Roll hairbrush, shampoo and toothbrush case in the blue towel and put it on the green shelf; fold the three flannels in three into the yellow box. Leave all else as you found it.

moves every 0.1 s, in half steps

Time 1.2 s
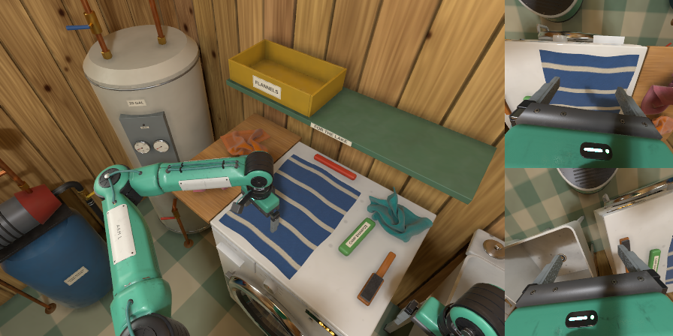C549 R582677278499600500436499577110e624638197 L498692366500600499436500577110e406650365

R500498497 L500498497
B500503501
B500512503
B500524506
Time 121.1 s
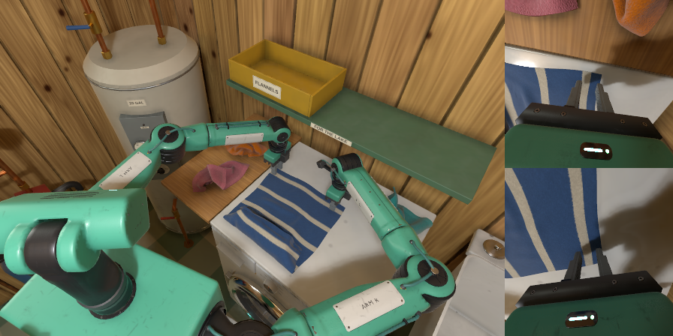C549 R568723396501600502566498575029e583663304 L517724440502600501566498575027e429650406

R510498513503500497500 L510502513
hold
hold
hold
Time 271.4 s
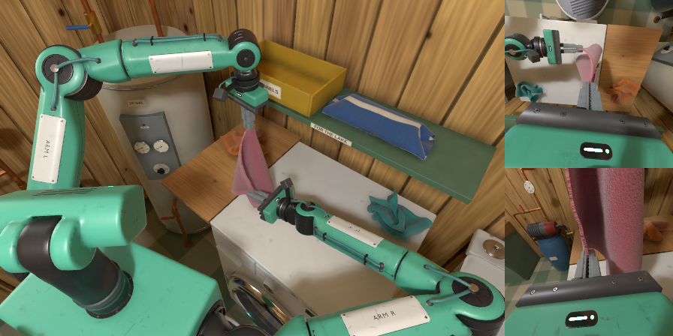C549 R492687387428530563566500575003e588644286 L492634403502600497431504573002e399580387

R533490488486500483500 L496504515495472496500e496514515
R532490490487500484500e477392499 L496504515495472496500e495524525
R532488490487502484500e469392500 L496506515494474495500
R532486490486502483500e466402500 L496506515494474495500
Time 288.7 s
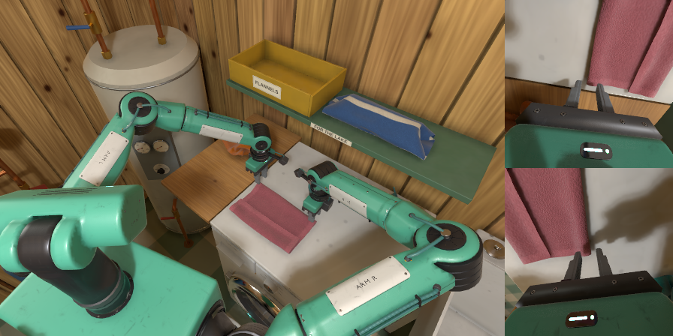C549 R545718382500600500566500575029e580627304 L500717424501600500434500425029e415624409

hold
hold
R495502496 L493504496
R494508495500500500506 L492512494500500500505
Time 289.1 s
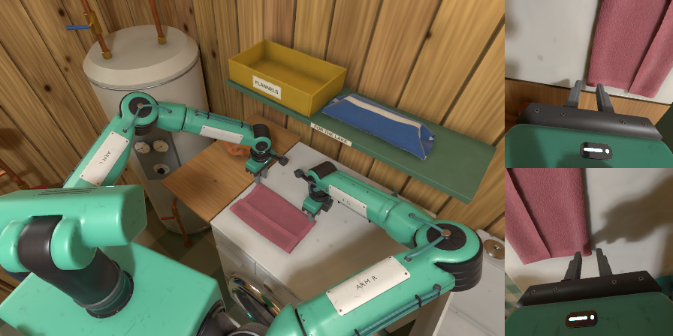C549 R545718381500600500566500575029e580627304 L500718423500600500434500425029e415624409

R492516494 L492520494
R492520494 L492524494502498501500
R494522495 L494526495
R495522496 L497526495
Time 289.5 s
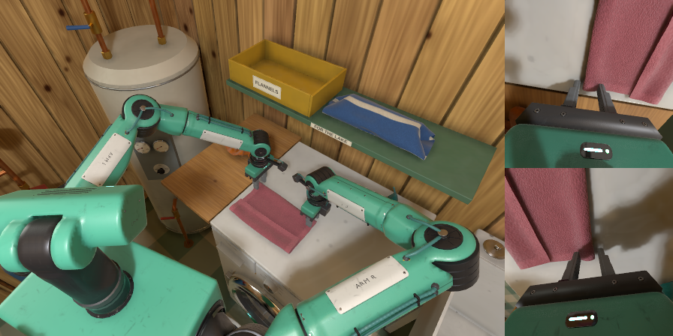C549 R544723380500600500566500575035e580629305 L499724422500600500434500425034e416627409

R495518496 L498520496
R497510497 L497512497
hold
hold
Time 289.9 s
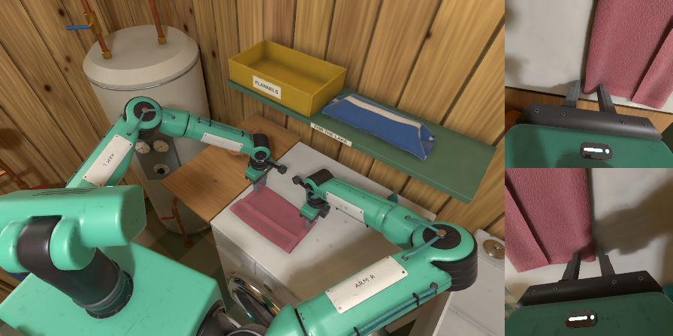C549 R543725380500600500566500575034e580630305 L499726422500600500434500425034e416628410

R498504499
hold
R497502497501500498497 L497500500500500500497
L497502497
R495502496500500500497 L495502496501500498497
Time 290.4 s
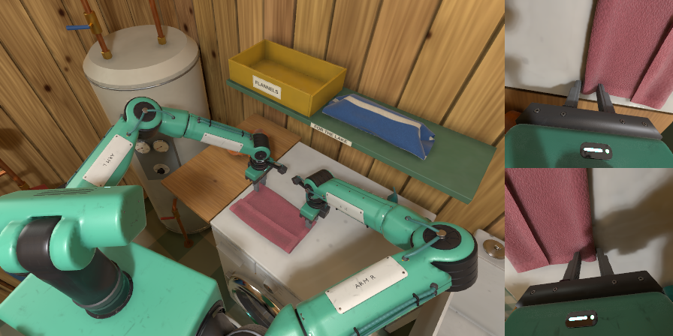C549 R543725380500600500566500575029e581630305 L499727421500600500434500425028e416629410

R494500495 L494500495
R494500495500500500497 L494502495500500500497
R495502493 L494502495
R495500493500500500497 L494500495500502500497
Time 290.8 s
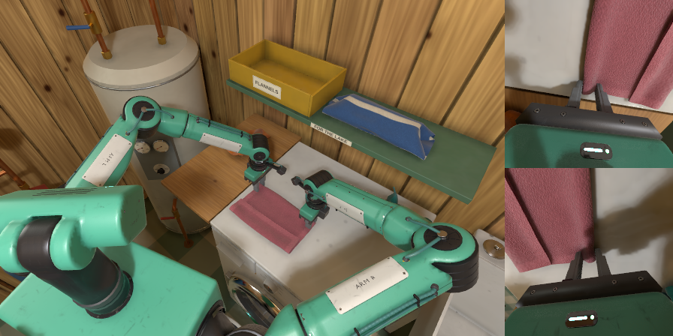C549 R543725379500600500566500575023e581630304 L498727421500600500434500425022e416628410

R494500495 L494502495
R494502495500500500497 L494502495500500500497
R494500495 L494500495
R495500493498500499497 L494502495500500500497
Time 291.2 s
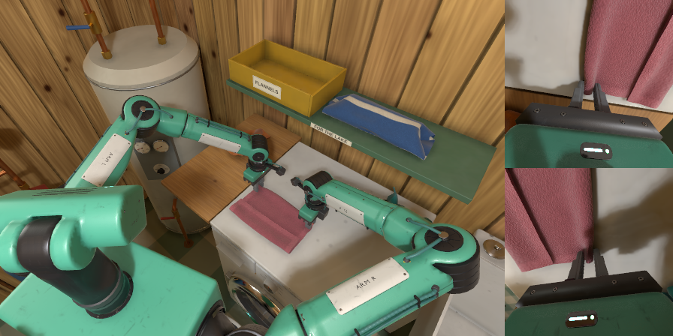C549 R542725378500600500566500575017e581630304 L497727420500600500434500425017e415628410

R495500493 L494502495
R494502495500500500497 L494502495500500500497
hold
R497500497500500500497 L497500497501500498497
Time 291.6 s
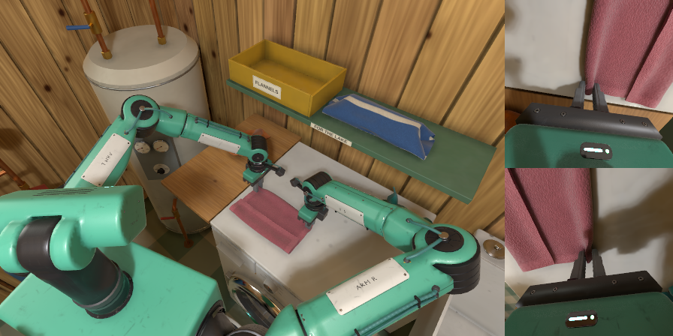C549 R541725378500600500566500575011e581630304 L497727419500600500434500425014e415627410

hold
R497500497500498500497 L496502499500500500497
hold
hold
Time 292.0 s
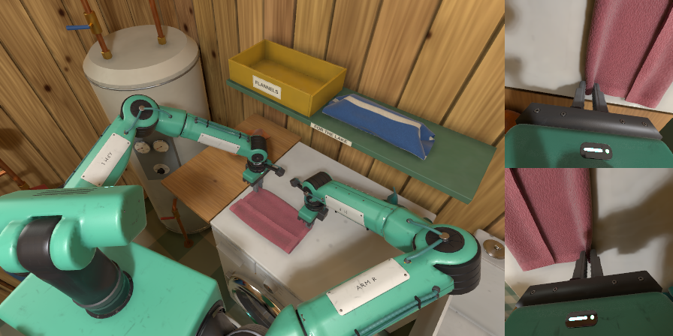C549 R541725378499600500566500575008e581630304 L497727419500600501434500425014e414627410

R495494496501500496500 L495492496503500497500
R494484495506500492497e504504493 L492482494505500494500
R489476491510500491500e508510484 L489472491509500489500
R489472488512502489500e506502484 L488464490513500487500
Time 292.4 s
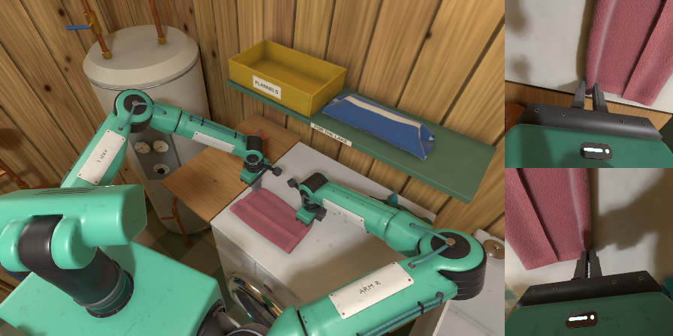C549 R540722376505600506566493575005e582631301 L496722418505600506434508425014e411623410

R487472487514500486500 L487466487516500487500
R485474487517500483500 L486472486516500484500
R485478487518500481507 L484478484517500483500
R484482484520500483500 L482482485518500484500e481466492
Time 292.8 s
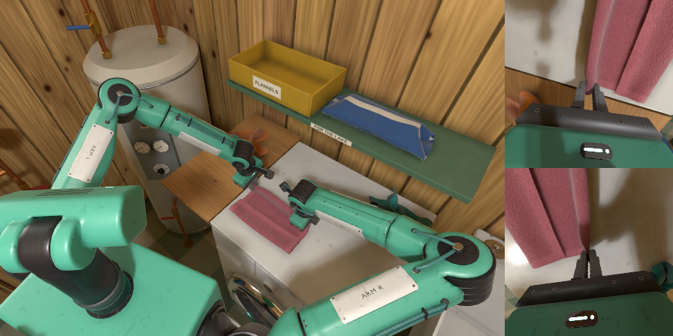C549 R537717374517597518564475573005e582628298 L493717415517597519436525427014e406612408

R483486483520500483500 L483484483518500484500e477480499
R483488483518500484500 L484488479517502483500e466508516
R484492484516500484500e502510504 L485494477514502486500e433592556
R486494486514500486500e506524502 L484494484514500486500e414652572
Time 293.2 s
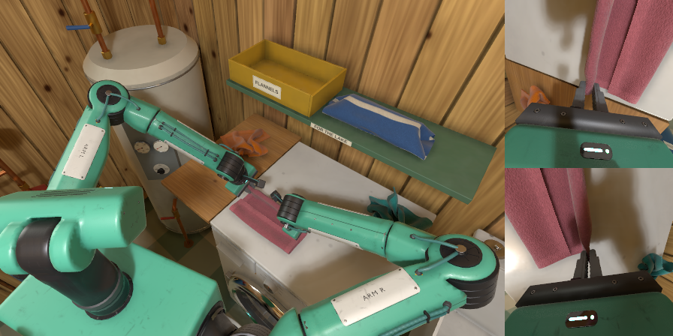C549 R535715370528591531560458568005e583627297 L490715410527591530439541432014e397617412

R486496488514500486500e505526504 L484496494516498484500e424666557
R486498486516500484500 L485496490518498484500e439664535
R484502482517500483500 L482500485518498484500
R483504483520500483500 L480504483520500483500
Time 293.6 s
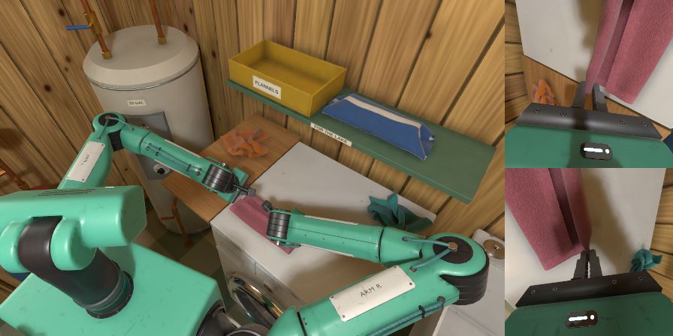C549 R532715367537584540555445563005e583632300 L487715408536584540445554437014e383649421

R483504483520498483500 L483508483520500483497e463636495
R483506483520498483500 L482512485518500484500e467626486
R484510484520500483500 L482514485518500484497e471602481
R484514484518500484500 L483518483520500483500e474588478
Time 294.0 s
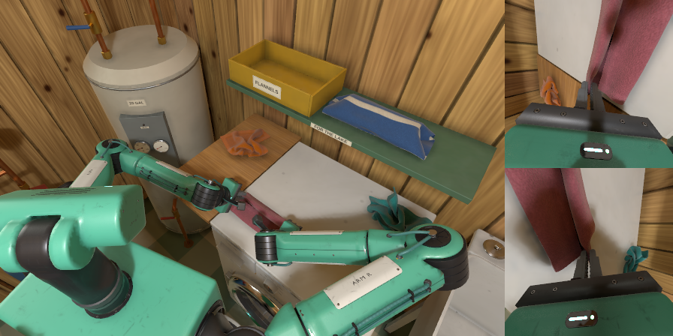C549 R528717364548570553546428552005e581636307 L483717404548571552453571447006e375674418

R487514484516500484500 L486518486518498484497e475576480
R491512490513500487500 L491514490515498489500e486554483
R494508495509500492500 L494508492508500494500e489532488
hold
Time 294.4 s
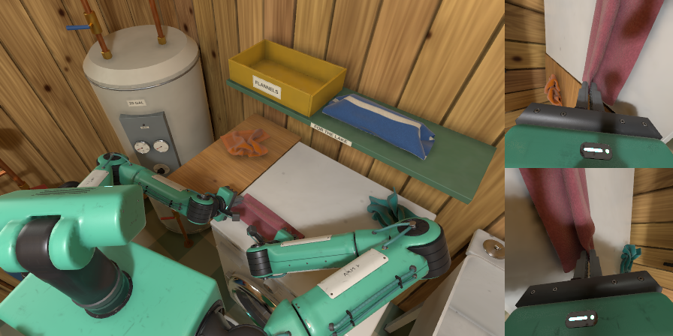C549 R527719362552562559541421546005e578642315 L481720402552563558459578453004e371687415

R498500496 L498500496503500497500
L500500497501500498507
hold
hold
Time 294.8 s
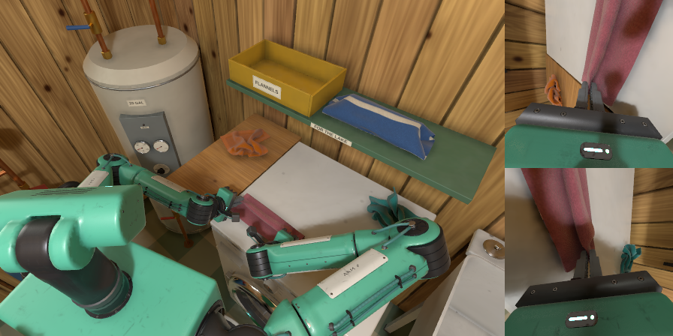C549 R527720362553561559540421546005e578643315 L481720402552562559459579453005e371687414

L498498499
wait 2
R498496499500500500510 L498496499500500500510e500508497
R498496499500500500513 L498496499500500500513e497516495
R497496497 L497496497e496518492
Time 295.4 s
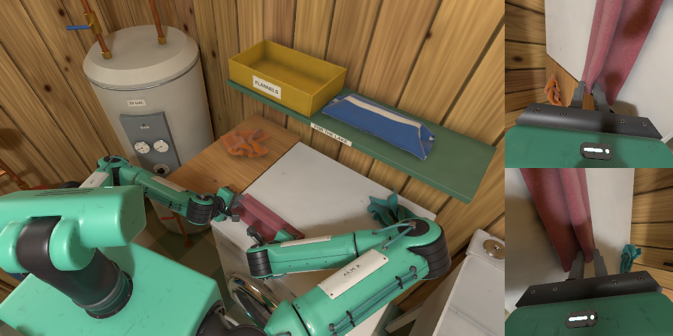C549 R527719362553562559541421546018e578642315 L481720402552562558459578453018e371689414

R497496500500500500504 L497494497503500500504e496518492
R497496500 L497494497e496520492
R497496500 Le496520492
R498496499 L498496499
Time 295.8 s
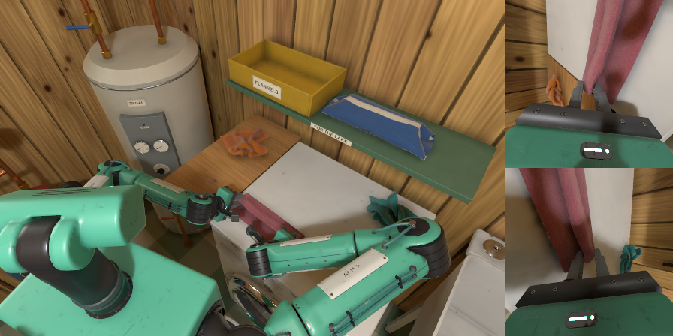C549 R527719362552562559541421546022e578642315 L481719402552562559459579454022e370693412

hold
hold
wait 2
L492492491497502503500e498508496
L484486484495502506500e500504497
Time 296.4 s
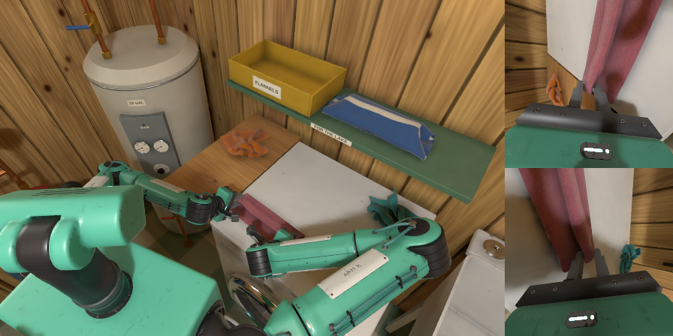C549 R527719362552562559541421546022e578642315 L481718401552562558458578454022e370694412

L487490487
L495496496499500502500
L498500499
hold
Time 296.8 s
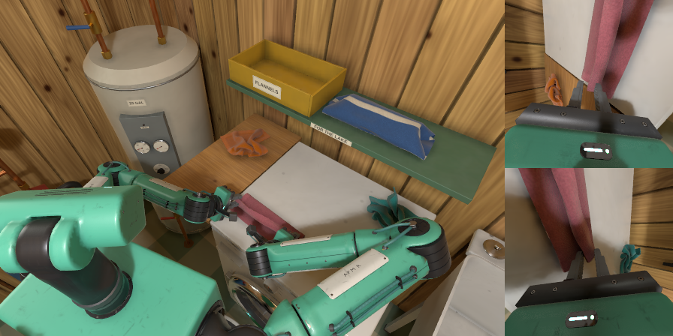C549 R527719362552562559541421546022e578642315 L479717400551565557456576452022e370694412

hold
hold
hold
hold
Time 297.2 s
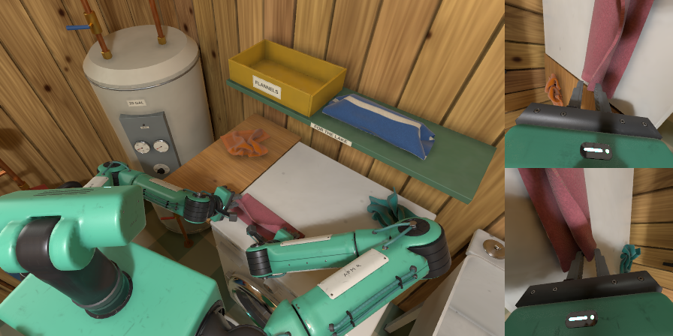C549 R527719362552562559541421546022e578642315 L479717400551565557456576452022e370694412

hold
hold
hold
R497498497493500505500 L495494496494502508500e504508495
R497496497485500511500 L491492495487502515500
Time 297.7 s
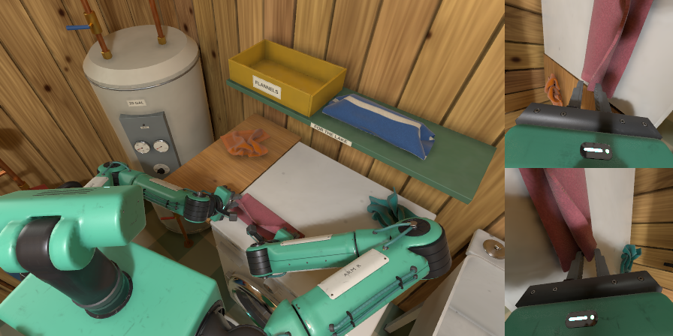C549 R526719362551564557542423548022e578641314 L479717400550567555454574451022e370694411

R498492496480500517500 L487490494483502520500
R498492493474498522500 L484488494481504523500
R496486489471496523500 L481488495480506525500
R494482485471494520500 L480488496482508524500
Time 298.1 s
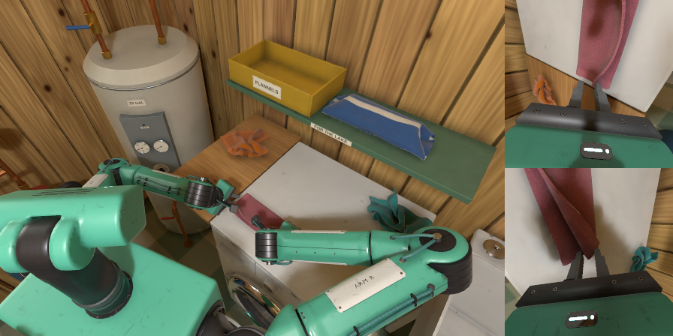C549 R526717360540580545551440562022e582635304 L476715399539581543442558443022e373691413

R496480483472488515500e507466457 L484486500486512523500
R499480486473484514500e506468458 L487484503488514521500
R501480490475480511500 L491484505488520521500
R502480491478474508500 L493484505491524521500
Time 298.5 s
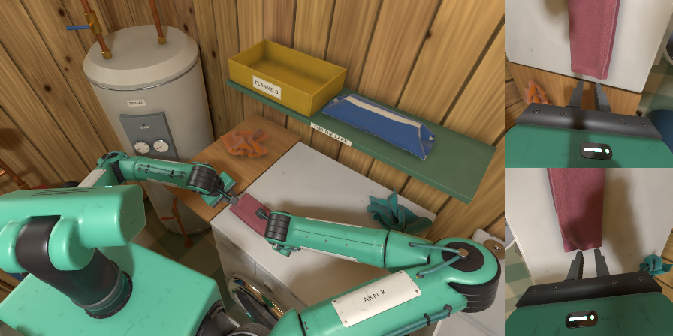C549 R526713358527591531548460578022e583628295 L473712399529591530427541446022e374685415

R505482491479472506500 L495482506493526520500e508466512
R505482491479472506500 L498482506495526519500
R505482491478470505500 L498484506493526518500
R502484494478470505500 L498488506492526519500
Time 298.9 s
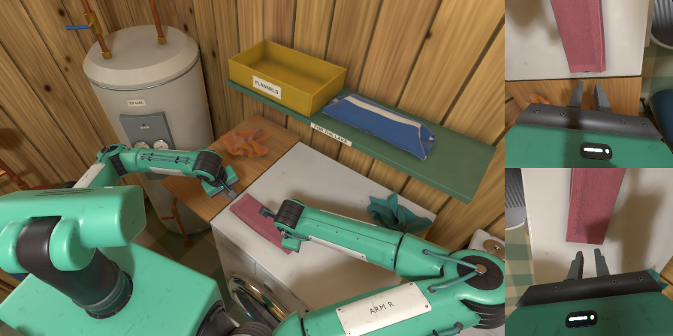C549 R527709356517596520530475592022e584626288 L473709401520596521412527460022e376678418

R501488496481470505500 L501490506493528518500
R501490498483468504500e498492499 L502492504494530516500
R500490500486468504500e497490500 L503494503496532515500
R499490502490466502505 L504494501495534512505
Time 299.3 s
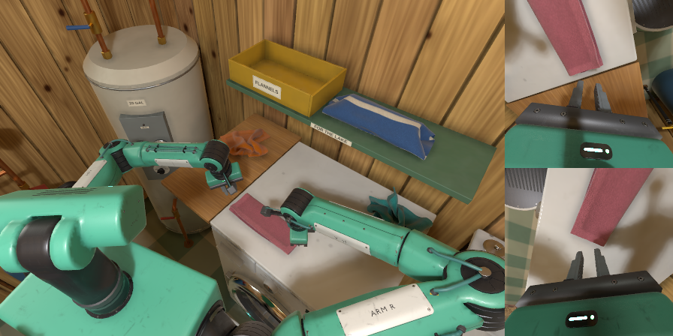C549 R528707356509599511508488599022e584624287 L474707402511599512403513481022e380674418

R497492503492466504500 L506494502495534509500
R499492504492466504500 L509494502495534509500
R498494506490466502500 L510496501494534511500e523484501
R498496509490468502503 L510498501494532511503e520470504
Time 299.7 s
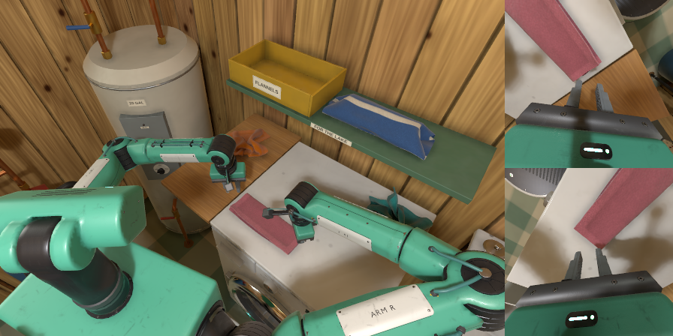C549 R528706357505600506482495598027e584624288 L476706403506600505400506506027e384672419

R498498506493474502500 L507498501496524507500
R497498503496484502500 L506498499499516504500
R497496500497492500500 L501498498500510503500
L498498499
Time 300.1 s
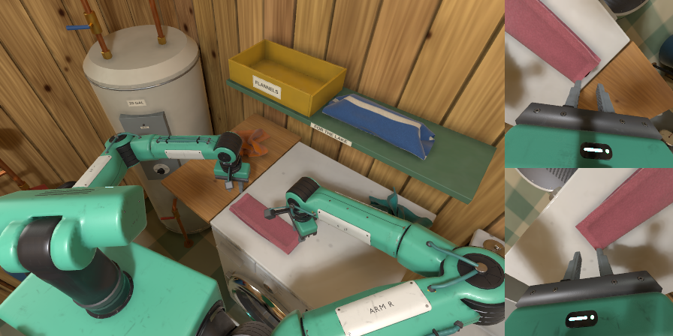C549 R528705358503600503468498595030e584624289 L477706403502600503402501520030e386668419

R497498500
hold
R498500499502500501500 L498498499498500499500
R497502497503494503500 L498500499497506497500
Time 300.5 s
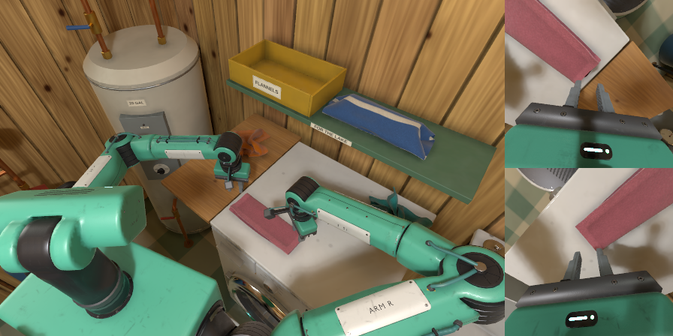C549 R528705358503600503468498595030e584624289 L477706403502600503402502521030e386668419

R496506499505486504500 L498504499497514495500
R494512501506478508500 L497508497494520492500
R493518499508474509504e508518484 L500512497492524491504
R493520499509472510500e507516482 L501516496491528490500
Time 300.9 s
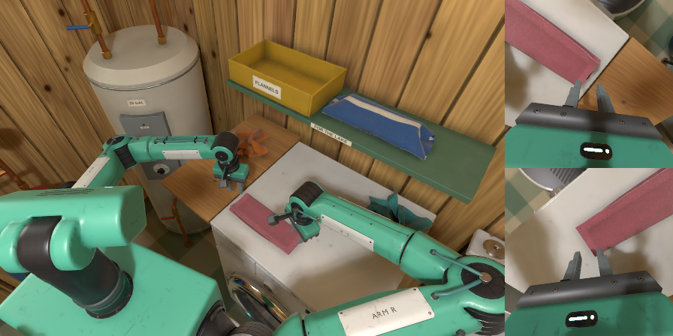C549 R527708358497600507455492589035e585628286 L478708403508600497406508534034e383671419

R493520499509472510500e507524485 L501520496491528490500
R494522501509472510500e508528484 L501522496491528490500
R493522502509472510500 L501524496491528490500
R493524502509472508500 L501528496495526488500
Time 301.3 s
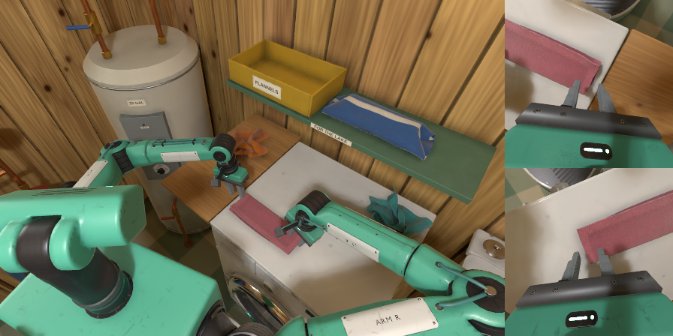C549 R526714359486598513438481576034e587633282 L478714402514598488417518552034e380676418

R492524504511474506503 L502530494496524486503
R493520502510482503500 L502524494496520489500
R496512502507490504500 L501516496498512493500
R497506500503494503500 L500506497
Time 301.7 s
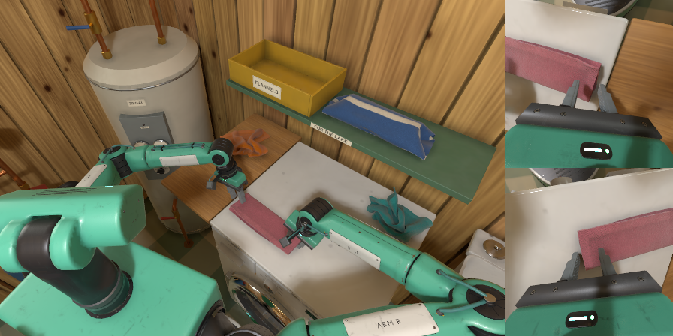C549 R525718360481597517428474565037e588637280 L479719401520597483427526563037e377681417

R498500499
L498500499500500500500
hold
hold
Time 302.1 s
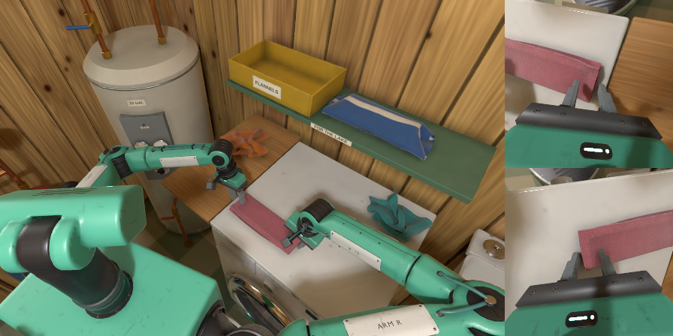C549 R525719360480596517428474564037e588637279 L479720401520596483427526563037e377681417

hold
R498502499 L497502500
R497508500 L498508499
R499514502 L500514500
R500518500 L500518500
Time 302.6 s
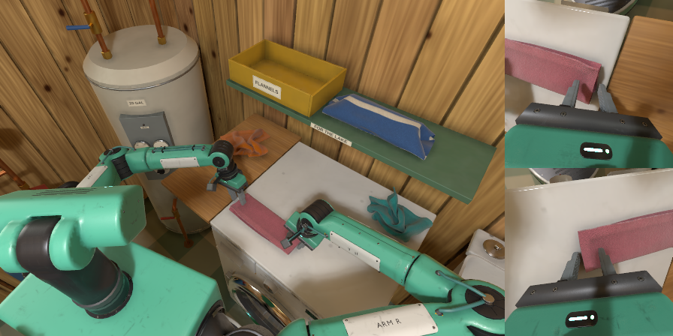C549 R525720360480596517428474564037e588638280 L480721401520596483427526563037e377682416

R500518500501500498500 L499518502502502501500
R500516500 L500516500
R498512499 L500512500
R498508499 L498508499
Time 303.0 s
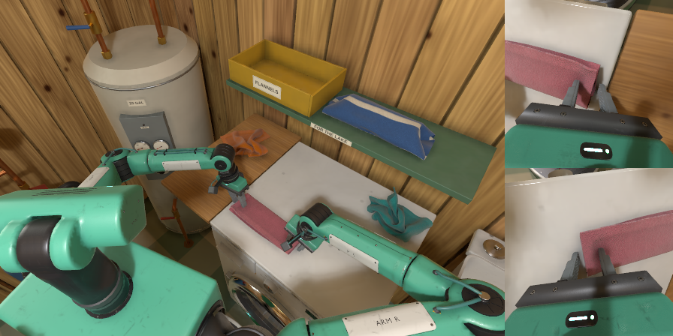C549 R526724360481597518428474564037e588639281 L480725401519597483428525564037e377683416

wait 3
L498502499
hold
R498502499 L498504499
R498502499500500500496 L498504499500500500496
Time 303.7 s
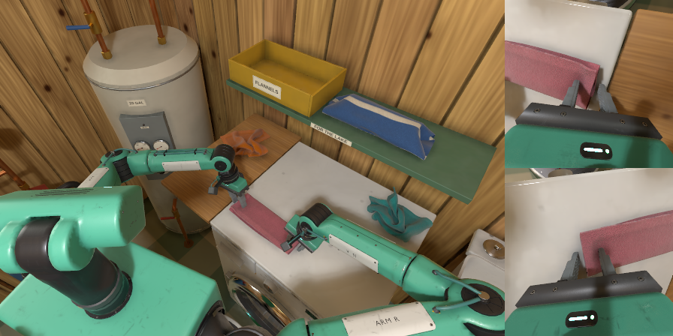C549 R526724360481597518428474564037e588639281 L480726401519597483428525564037e377684416

R497502500 L501504498
R496502502500500500496 L503502497500500500496
R495502503
R495500503500500500496 L501502496500500497496
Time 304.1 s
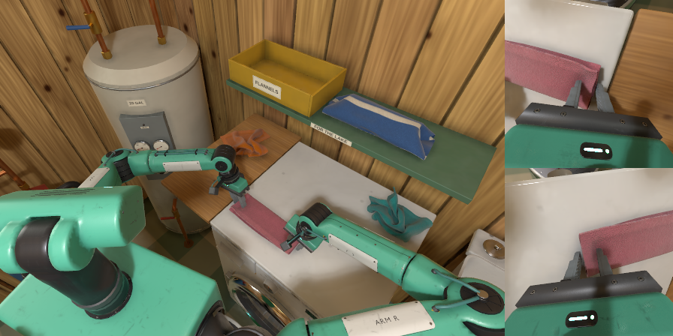C549 R525724360481597517428474564029e588639282 L480726401519597483428525564029e378684416

L502502494
R494500501500500500496 L501502496500500500496
R494500501 L502502494
R495500503498500499496 L504502495500500500496
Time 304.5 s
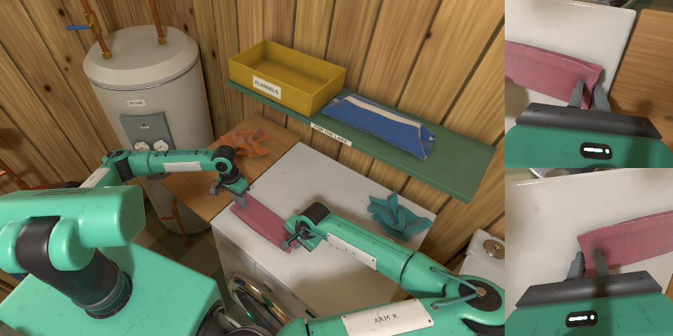C549 R525724361480597517428474564022e588639283 L481726400519597483428526564022e378684416

R495500503 L504502495
R493502502500500500496 L501502496500500500496
L502502494
R496502502501500498496 L502504494500500500496
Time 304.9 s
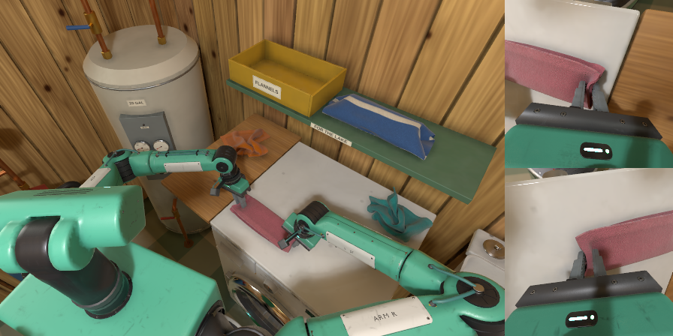C549 R524724362481597517428474564015e588639284 L482726400520597483428526564015e379684416

R496500502
R497500500500500500497 L498502499500500500497
hold
R498502499498500499497 L498504499502500501497
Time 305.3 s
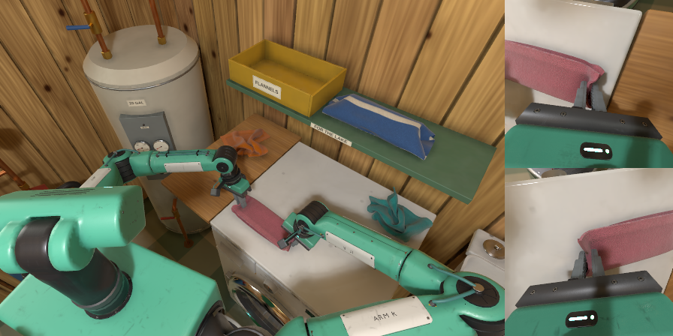C549 R524724362481596518428474564012e588639284 L482726399520596483428526564010e379684416

hold
hold
hold
R498494499500500500497e500496503 L496498499499500502497e501496498
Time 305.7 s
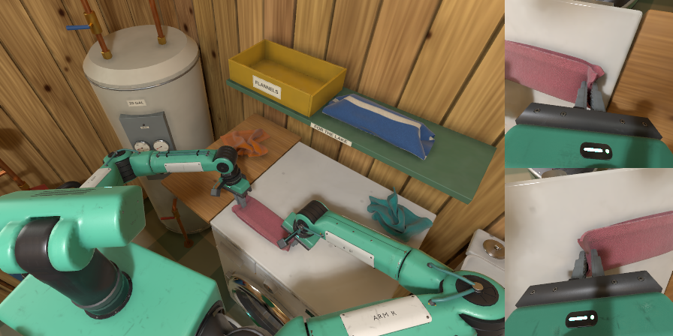C549 R524724362481597517428474564010e588639285 L482726399520597483428526564007e380684416

R498482499500500500506e500482503 L496486499e501484498
R498468499500500500506e499468504 L497472500e500470500
R497454497e499460502 L497456500e502460501
R497446497500498500506e500458500 L496446499e502456501
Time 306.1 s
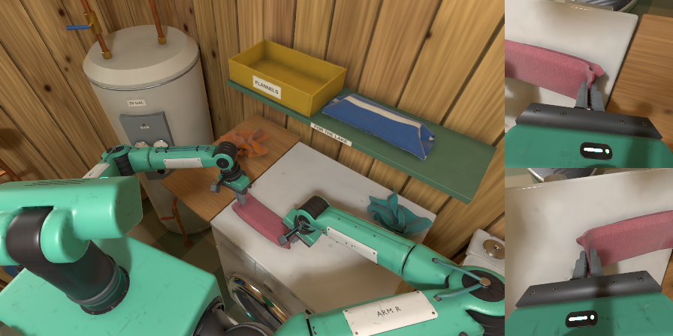C549 R524719362481597517428474564008e588633284 L482721399519597483428526564006e380678416

R498450499e499458502 L497448497e502456501
R498460499500500500500e499462504 L498458499e503460500
R498460499e500462503 L497460500e501462498
R498456499e499458504 L497458500e501460498
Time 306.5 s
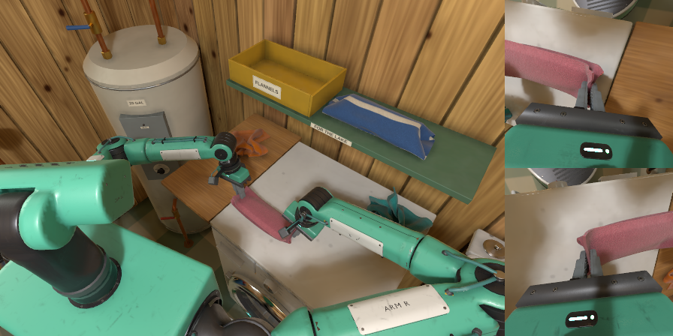C549 R524709362481597517428474564007e588624284 L482711399519597483428526564006e380669416

R497454497e499456504 L497454500e500458500
R497458497e499460504 L498456499e502458501
R497462497e499464504 L498460499e500462500
R498462499e499464504 L497462500e501464498
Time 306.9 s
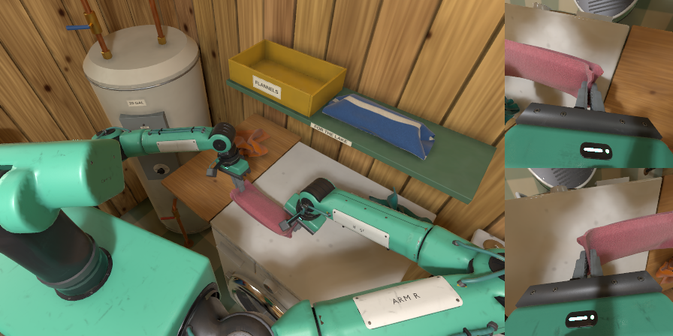C549 R524699362481597517428474564007e588615284 L482701399519597483428526564006e380660416

R498460499e499462504 L497460500e501462498
R498458499e499460504 L497460497e500460500
R498464499e499462507 L497466497e500464500
R496476499e498470509 L497476500e500472497
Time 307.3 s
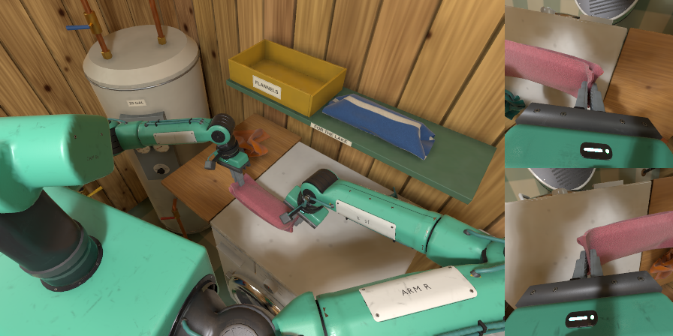C549 R524691362481597517428474564007e588606284 L482692399519597483428526564006e380651416

L497490500
R498498499
hold
hold
